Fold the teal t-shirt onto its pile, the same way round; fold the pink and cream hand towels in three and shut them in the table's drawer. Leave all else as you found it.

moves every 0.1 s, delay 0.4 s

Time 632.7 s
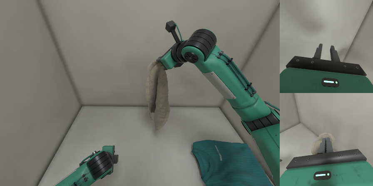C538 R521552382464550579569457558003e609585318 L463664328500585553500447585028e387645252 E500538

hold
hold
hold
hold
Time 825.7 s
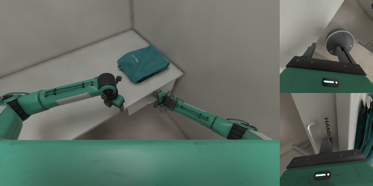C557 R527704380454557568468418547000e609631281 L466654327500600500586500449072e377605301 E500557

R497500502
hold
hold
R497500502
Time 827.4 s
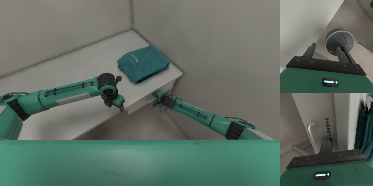C557 R527704380454558568467418548000e608631282 L466654327500600500586500449072e377605301 E500557

R511492483
R510492483500500500510
R509491484499500500509
R509491484498500499518
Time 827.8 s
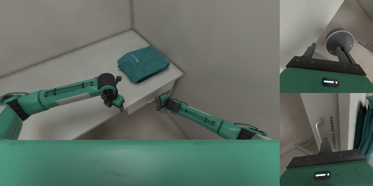C557 R532702372454558568467418548000e615630275 L466653327500600500586500449072e377605301 E500557

R509490484498500499500
R508488484498499498508
R507487484498499498500
R507486484498500498509
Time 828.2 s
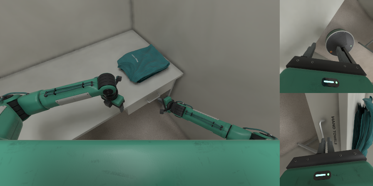C557 R536698365454559567467419549012e621628269 L466654327500600500586500449072e377605301 E500557

R506485483498500499500
R506484484498500499509
R506483485497500498500
R505482485497500498508
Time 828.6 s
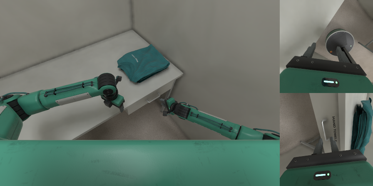C557 R540693358456562565465422551035e628623267 L466654327500600500586500449072e377605301 E500557

R503480485498500499500
R503480485498500499509
R503479485498500498500
R502478486498500498509
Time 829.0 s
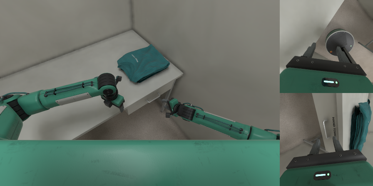C557 R542686352457565562463424554052e634617265 L466654327500600500586500449072e377605301 E500557

R502477487498500498500
R501478488497500499500
R500486492
R500495497
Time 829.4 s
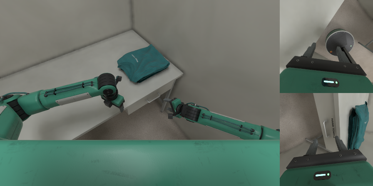C557 R544678345459569560461427557070e639612263 L466654327500600500586500449072e377605301 E500557

hold
hold
hold
hold
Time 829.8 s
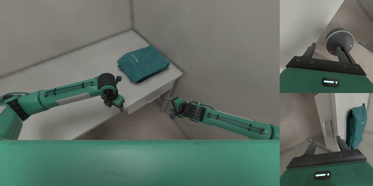C557 R544671341460571558460429559070e643606263 L466654327500600500586500449072e377605301 E500557

hold
hold
hold
hold
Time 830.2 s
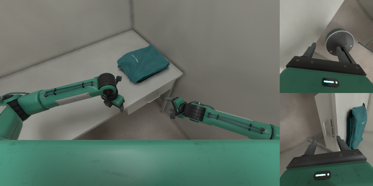C557 R544671342460571558461429559070e643606263 L466654327500600500586500449072e377605301 E500557

hold
hold
hold
hold
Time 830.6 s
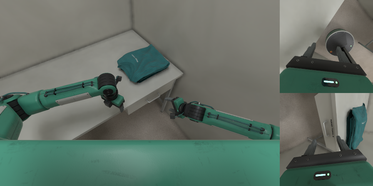C557 R544671342460571558461429559070e643606263 L466654327500600500586500449072e377605301 E500557

done
